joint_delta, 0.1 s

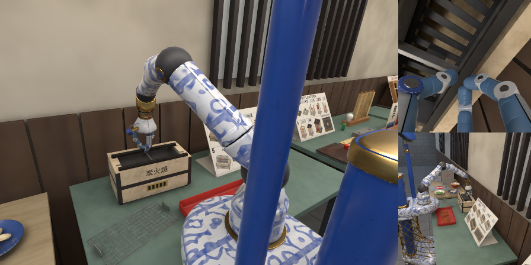R joints -31 46 -35 83 31 52 -9, 626 90 166, 14 1 -99, 99 -3 14, 6, tips 0 -18 146, 4 5 145, -7 5 143. Torso joints 576. Base. Camera -251 401 625, 77 -51 -38, -54 -84 5

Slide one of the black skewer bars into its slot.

R504497500511498495493494t500516492i488487490m511492492 B500500500
